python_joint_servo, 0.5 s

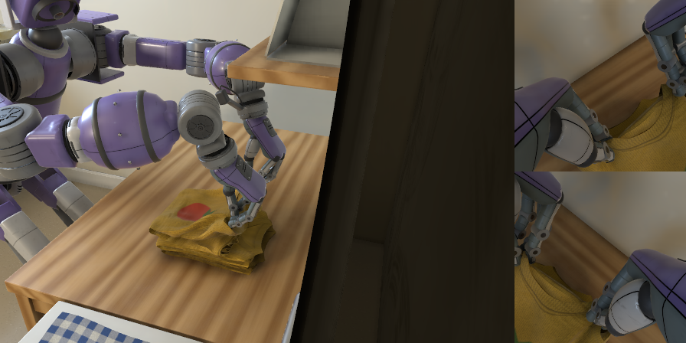R joints 119 29 -75 61 85 -77 15, 660 -137 133, -30 8 -95, 90 34 -26, 0, tips 14 49 122, 22 47 125, 2 49 126, -13 47 122. L joints 122 14 -80 64 75 -77 53, 645 -15 133, -28 -17 -94, -96 5 28, 0, tips 16 -38 126, 22 -52 126, 6 -50 126, -13 -47 122. Torso joints 324. Base. Camera 942 -735 592, -32 81 -49, 92 39 3
right.servo_j([2.083, 0.509, -1.301, 1.064, 1.477, -1.342, 0.254])
right.gripper.move(0.000)
right.move_thumb(0.014, 0.049, 0.122)
right.move_index(0.022, 0.047, 0.125)
right.move_middle(0.002, 0.049, 0.126)
right.move_ring(-0.013, 0.047, 0.122)
left.servo_j([2.130, 0.236, -1.405, 1.119, 1.309, -1.347, 0.917])
left.gripper.move(0.000)
left.move_thumb(0.016, -0.038, 0.126)
left.move_index(0.022, -0.052, 0.126)
left.move_middle(0.006, -0.050, 0.126)
left.move_ring(-0.013, -0.047, 0.122)
torso.move(0.324)
base.move(0.000, 0.000, 0.000)

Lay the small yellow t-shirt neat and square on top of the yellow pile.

right.servo_j([2.079, 0.571, -1.290, 1.184, 1.461, -1.323, 0.309])
right.move_thumb(0.020, 0.079, 0.104)
right.move_index(0.018, 0.028, 0.114)
right.move_middle(0.005, 0.035, 0.118)
left.servo_j([2.140, 0.273, -1.408, 1.225, 1.275, -1.349, 0.985])
left.move_thumb(0.020, -0.081, 0.103)
left.move_index(0.018, -0.025, 0.113)
left.move_middle(0.005, -0.038, 0.119)
